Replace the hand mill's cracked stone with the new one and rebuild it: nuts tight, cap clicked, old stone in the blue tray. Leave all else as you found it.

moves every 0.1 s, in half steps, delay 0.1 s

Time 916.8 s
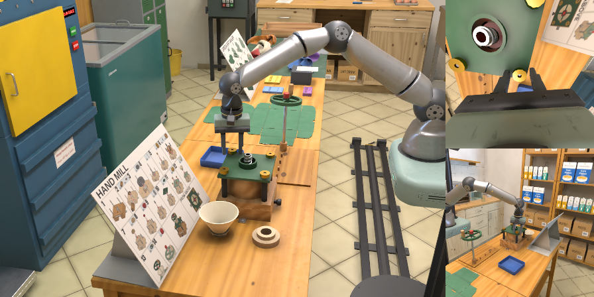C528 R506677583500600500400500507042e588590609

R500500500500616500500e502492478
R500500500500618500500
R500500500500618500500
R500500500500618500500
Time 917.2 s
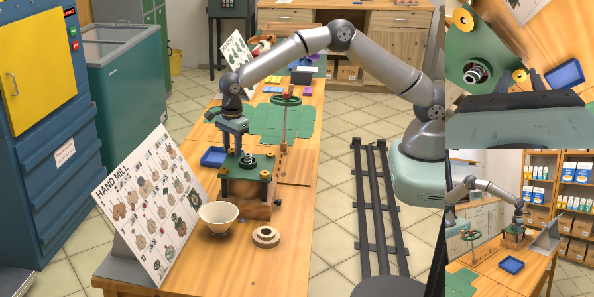C528 R506677583500600500443500582042e589588603

R500500500500616500500
R500498500500616500500
R500498500500618500500
R500500500500618500500
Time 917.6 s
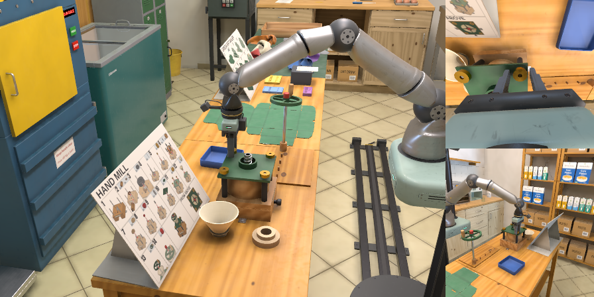C528 R506677583500600500529500596042e589586596

R500502500500616500500
R500500500500616500500
R500500500500618500500
R500500500500614500500
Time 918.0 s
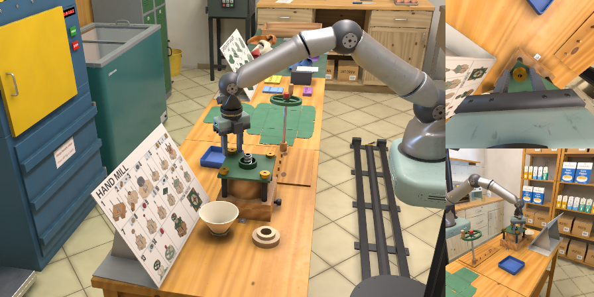C528 R506677583500600500593500537042e590586590

R500500500500592500500
R500500500500564500460
R500500500500534500460
R500500500500510502472
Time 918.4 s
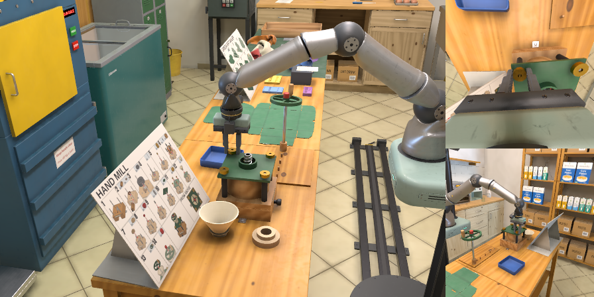C528 R506677583500600500597500476027e590586584

hold
R500500500500492500500
R500500500500452500500e498498518
R500500500500410500500
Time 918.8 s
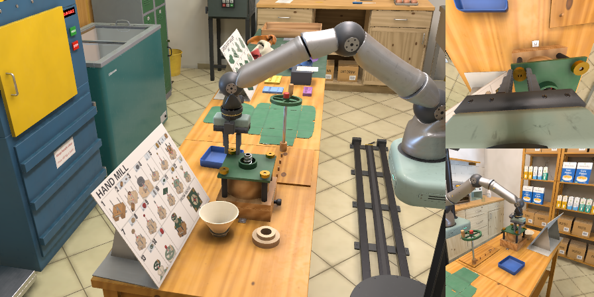C528 R506677583500600500598500482027e590586584

R500500500500392500500
R500500500500388500500
R500500500500388500500
R500500500500388500500
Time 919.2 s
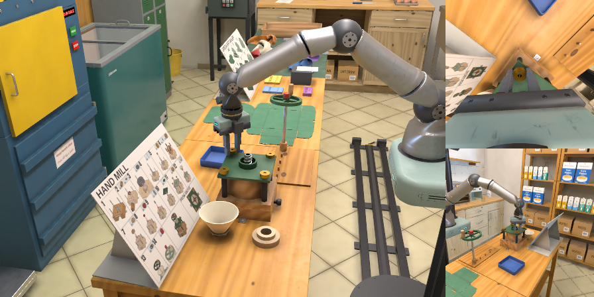C528 R506677583500600500580500559027e590586590

R500500500500388500500
R500500500500388500500
R500500500500390500500
R500500500500390500500
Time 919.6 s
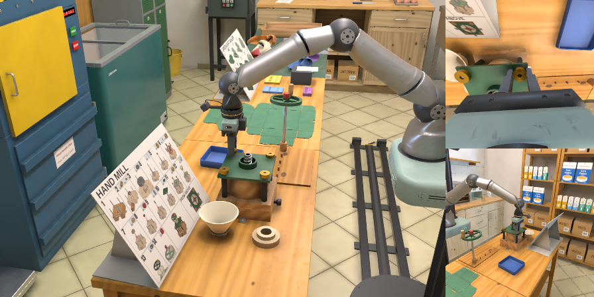C528 R506677583500600500508500600027e589586596

R500500500500388500500e496510536
R500500500500388500500
R500500500500388500500
R500500500500388500500
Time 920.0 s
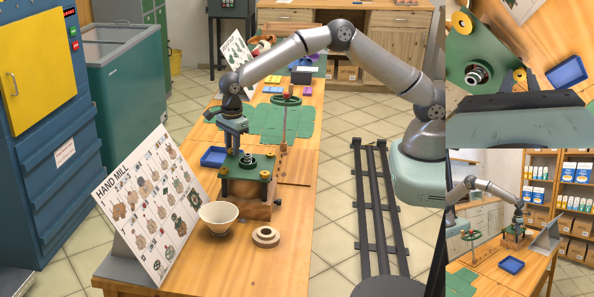C528 R506677583500600500430500571027e589588603

R500500500500388500500
R500500500500388500500
R500500500500388500500
R500500500500388500500
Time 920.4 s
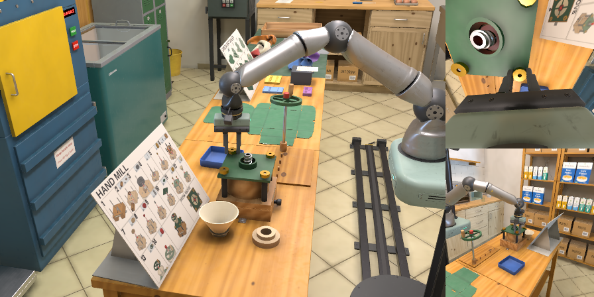C528 R506677583500600500400500494027e588590609

R500500500500390500500
R500500500500390500500
R500500500500388500500
R500500500500396500500e493520525
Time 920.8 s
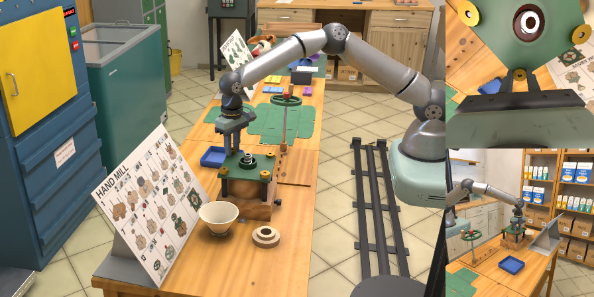C528 R506677583500600500439500421027e587593614

R500500500500436500500
R500500500500478500500
hold
hold
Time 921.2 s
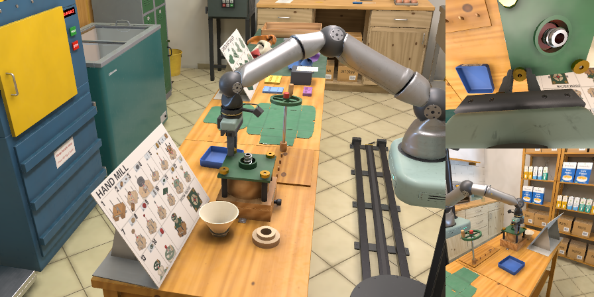C528 R506677583500600500474500403027e587596618

R500500500500500500515
hold
hold
hold
R500500500500508500500
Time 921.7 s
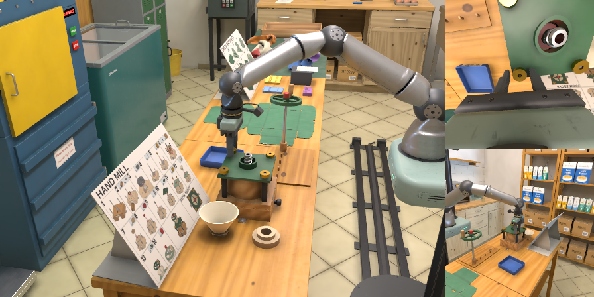C528 R506677583500600500475500403042e587596618

R500500500500550500500
R500500498500594500500
R500500498500614500500
R500500500500618500500
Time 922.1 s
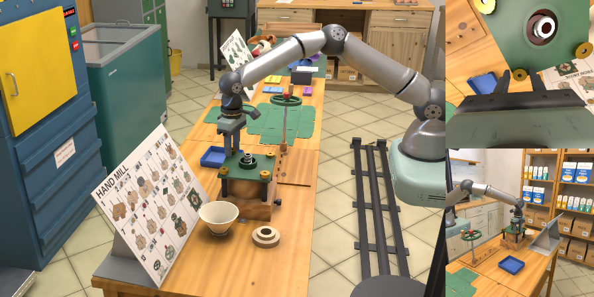C528 R506677583500600500441500419042e587594615

R500500500500616500500
R500500500500616498500
R500500500500618500500
R500498500500618500500e504488478
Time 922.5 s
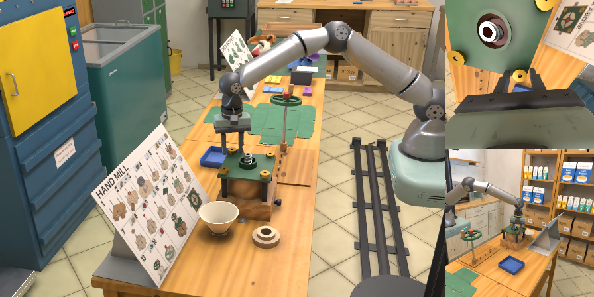C528 R506677583500600500400500496042e588590609

R502498500500616500500
R500500502500616500500
R500500498500616500500
R500500500500618500500
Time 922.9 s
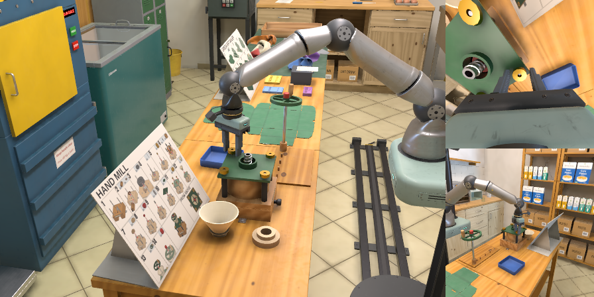C528 R506677583500600500434500575042e589588603

R498500500500618500500
R500500500500616500500
R500500500500616500500
R500500500500616500500
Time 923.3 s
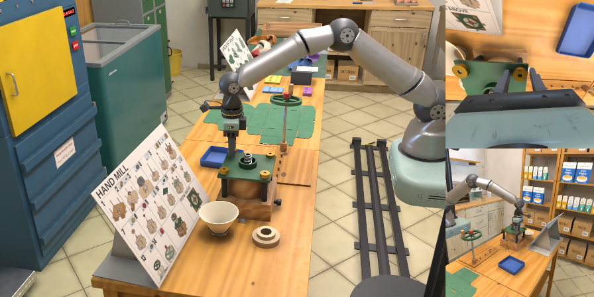C528 R506677583500600500518500598042e589586596

R500500500500618500500
R500500500500618500500
R500500500500616500500e502500478
R500500500500612500500
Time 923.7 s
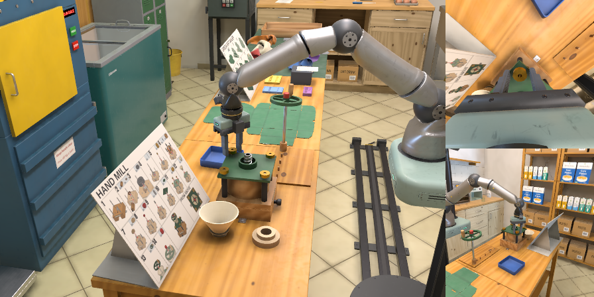C528 R506677583500600500588500547042e590585589

R500500500500592500500
R500500498500566500460
R500500500500536500460
R500500502500510500470
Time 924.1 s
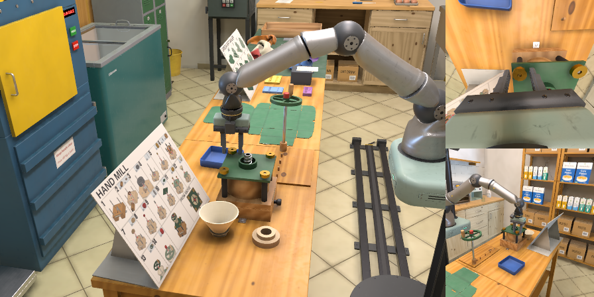C528 R506677583500600500598500479030e590586585

hold
R500500502500492500500
R500500502500452500500
R500500502500410500500
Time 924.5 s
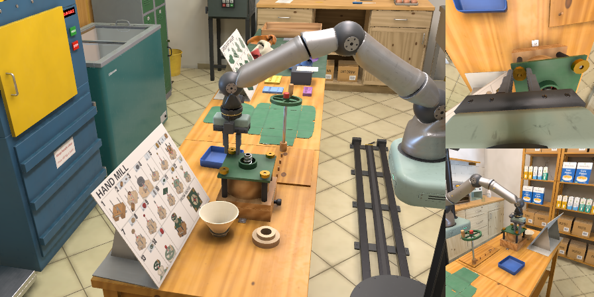C528 R506677583500600500597500476027e590586585

R500500502500392500500
R500500502500388500500
R500500502500388500500
R498500502500388500500
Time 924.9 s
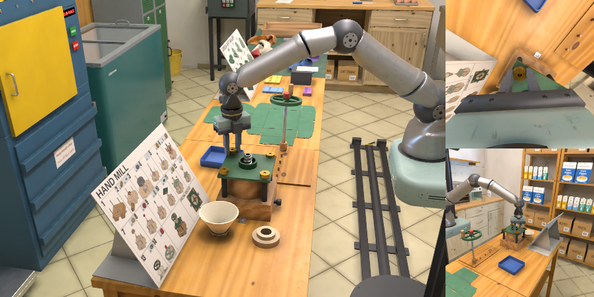C528 R506677583500600500587500550027e590585590

R498500502500388500500
R498500500500388500500
R498500500500388500500
R498500500500388500500
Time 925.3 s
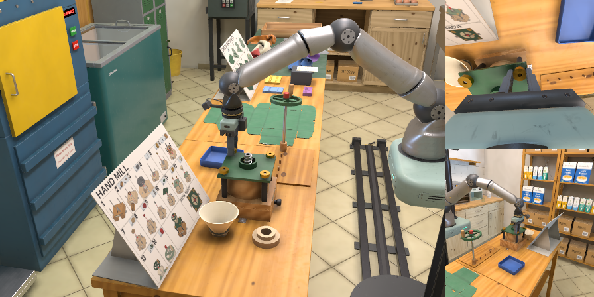C528 R506677583500600500519500598027e589586596

R498500500500388500500e496510536
R498500500500388500500
R498500498498388500500
R498500498500388500500
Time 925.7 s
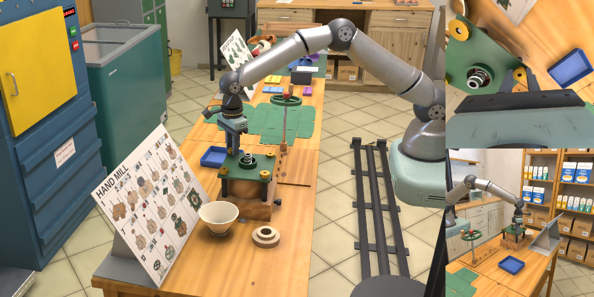C528 R506677583500600500438500579027e589588603

R498500498500386500500
R498500498500388500500
R500500498500388500500
R500500498500388500500
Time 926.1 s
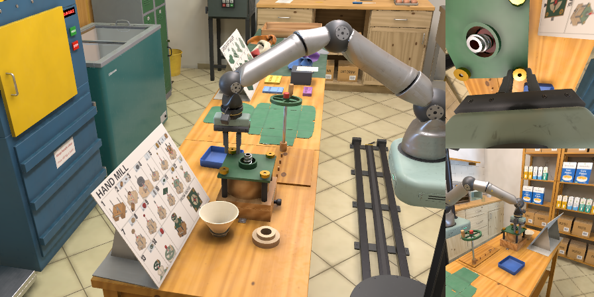C528 R506677584500600500400500505027e588590609

R500500498500388498500
R500500498500388498500
R500500498500388500500
R502500498500396500500e495518526
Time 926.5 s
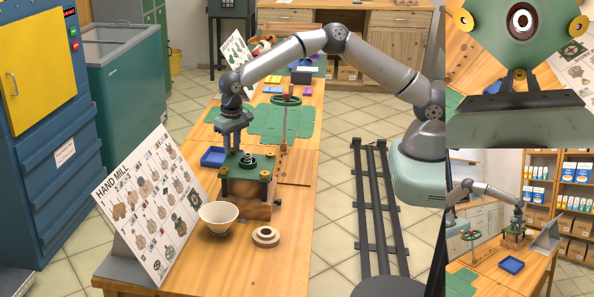C528 R506677583500600500431500428027e587593614

R502500498500436498500
R502500498500478498500
hold
hold
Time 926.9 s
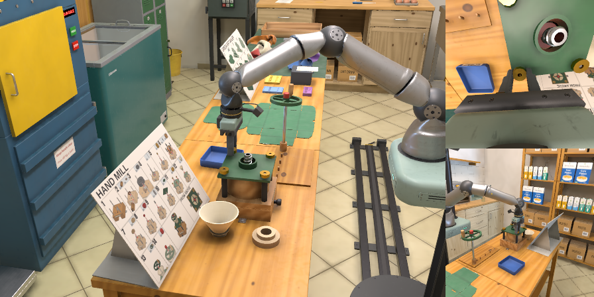C528 R505677583500600500475500403027e586596618

R502500498500500500515
hold
hold
hold
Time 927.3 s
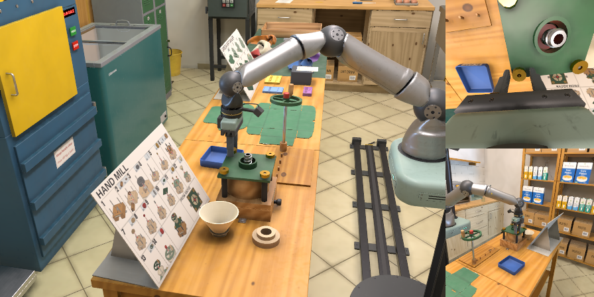C528 R506676583500600500475500403042e587596618

R500502502500510500500
R500502500500550500500
R500500500500594500500
R500498498500614500500
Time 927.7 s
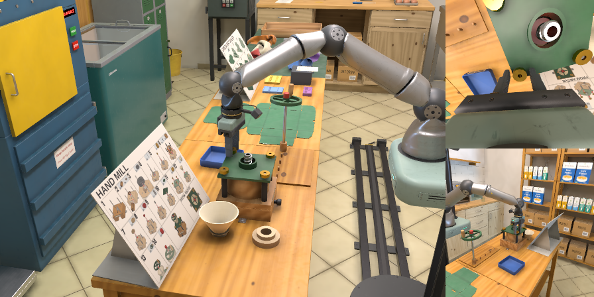C528 R506677583500600500450500413042e587595617

R500498500500618500500
R500500500500618500500
R500500500500616500500
R500500500500616500500e502490480
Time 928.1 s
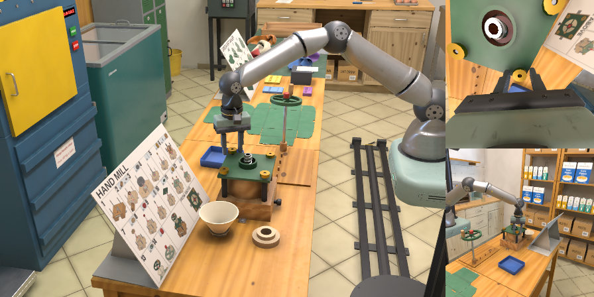C528 R506677583500600500401500485042e588591611

R500500500500618500500
R500500502500618500500
R500500500500616500500
R500500500500616500500
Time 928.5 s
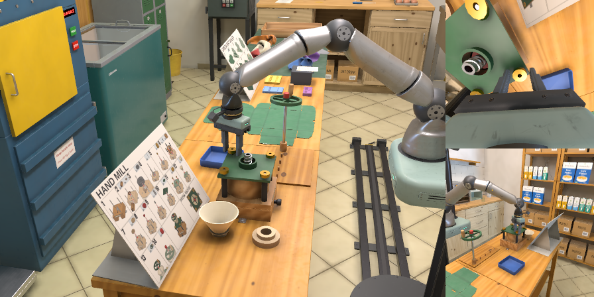C528 R506677583500600500426500568042e588588605

R500500500500618500500
R500498500500618500500
R500498500500608500460
R500500500500566500460
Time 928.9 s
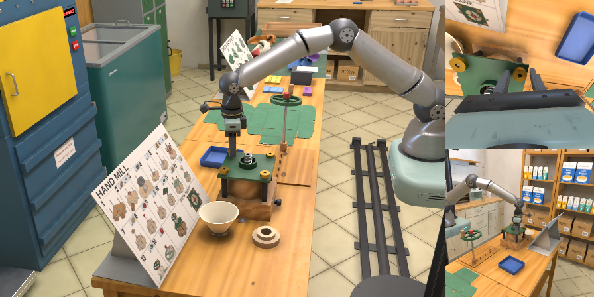C528 R506677583500600500506500600042e589586598

R500502500500522500460
R500500500500504500490
R500500500500492500490
R500502500500450500490
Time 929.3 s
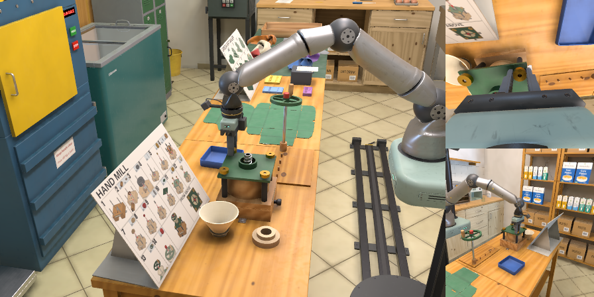C528 R506677583500600500525500597027e589586596

R500500500500408500500
R500500500500390500500
R500500500500386500500
R500500500500386500500
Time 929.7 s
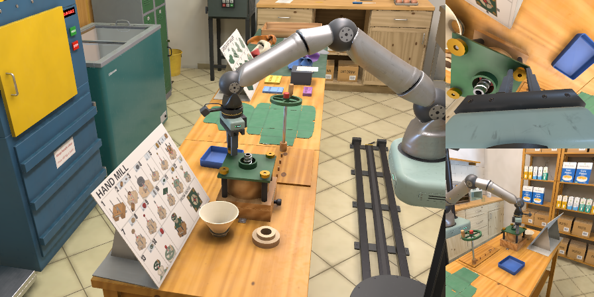C528 R506677583500600500458500591027e589587600

R500500500500386500500e494514536
R500500500500386500500
R500502500500388500500
R500502500500388500500
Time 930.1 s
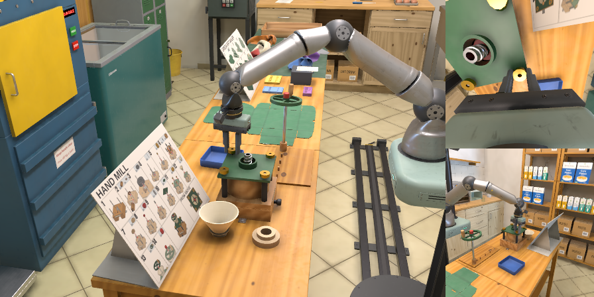C528 R506676583500600500404500526027e588589607

R500500500500386500500
R500500500500386500500
R500500500500386500500
R500500500500386500500
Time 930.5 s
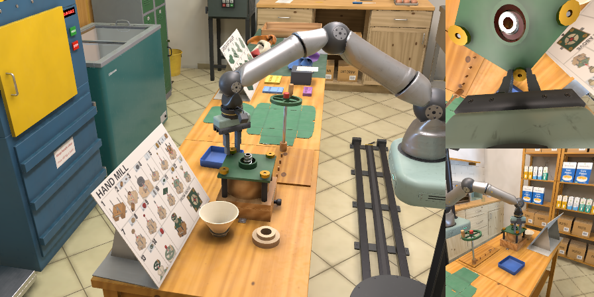C528 R506676583500600500418500443027e588592613

R500500500500396500500
R500494500500436500500
R500488500500478500500
R500484500
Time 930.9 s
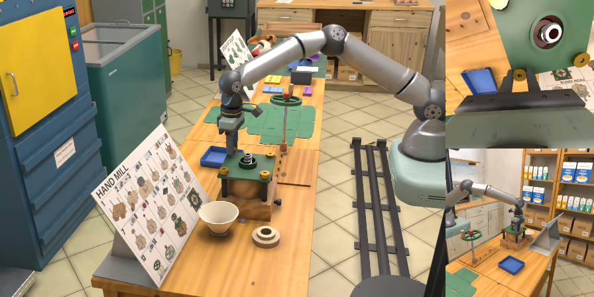C528 R506676583500600500465500406027e587595617

R500486500
R500490500
hold
hold
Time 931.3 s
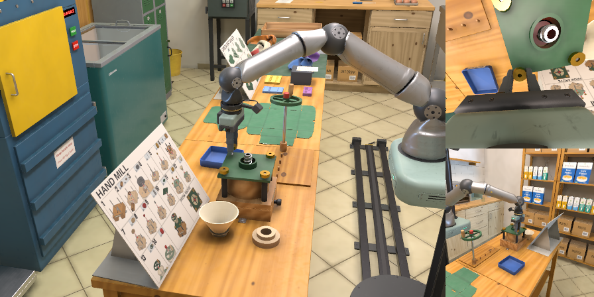C528 R506673583500600500466500406027e587594616

hold
R499494508500514500500
R496490516500532500500
R495496526500552500500
R494506534500566500500e501500508
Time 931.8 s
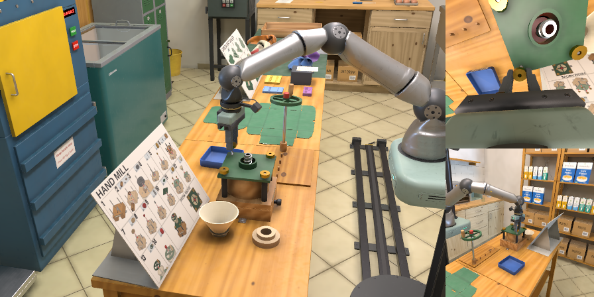C528 R505672585500600500455500411027e588593616

R494514542500576500500
R493522544500580500500
R492528541500580500500
R492534541500580500500
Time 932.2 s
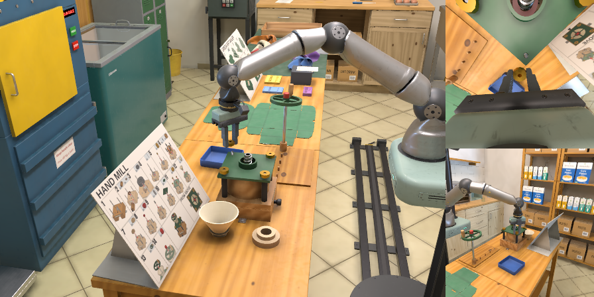C528 R504675593500600500414500449027e588593618

R492544541500580500500
R494554542500578500500
R494570540500574500500
R494582536500568500500
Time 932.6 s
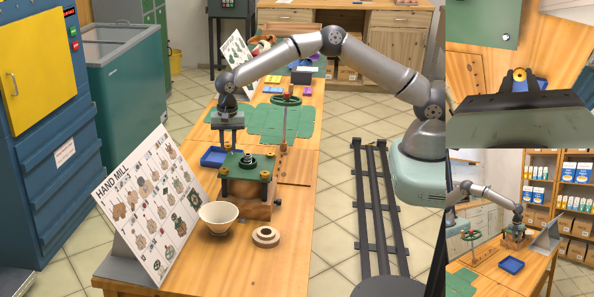C528 R502685603500600500400500507027e586596618

R495590526500550500500
R496590518500532500500
R499576510500516502500
R500558502500506502500
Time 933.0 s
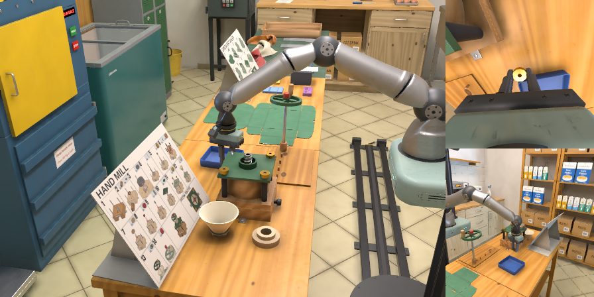C528 R501704609500600499411501545027e582606618

R500538500
R500524500
R500510500
R500502500
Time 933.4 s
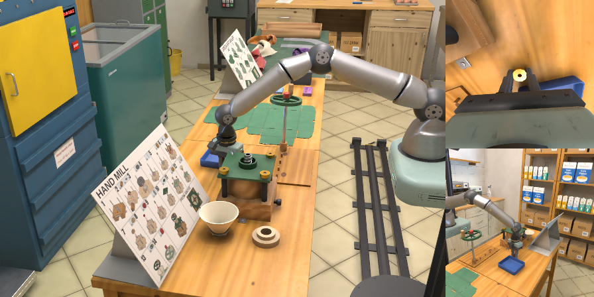C528 R501714609500600499412500548027e580611618

hold
hold
R500502500500500500515
hold
hold
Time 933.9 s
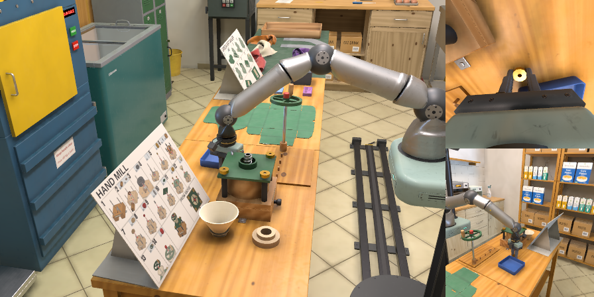C528 R501714609499600499412500548029e580611618

hold
R500490500
R500472500
R502448500500504500500
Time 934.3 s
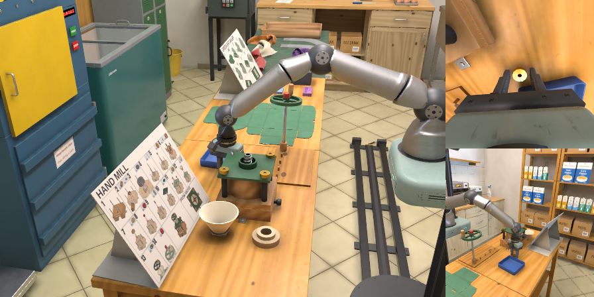C528 R501714609500600499412500548042e580610618

R504426496500510500500
R509412491500524500500e525446497
R518408484500546498500
R524414478500564498500
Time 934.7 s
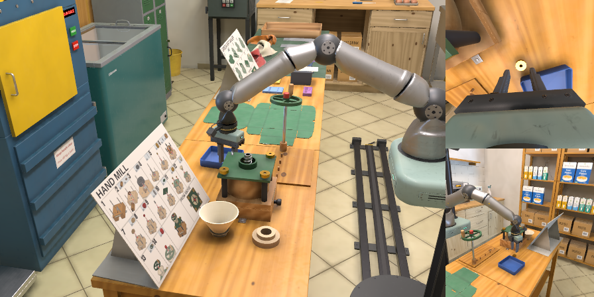C528 R502698608499600499417500556042e584601618

R529428473500574498500
R529442471500580500500
R529452471500582500500
R531460471498582498500
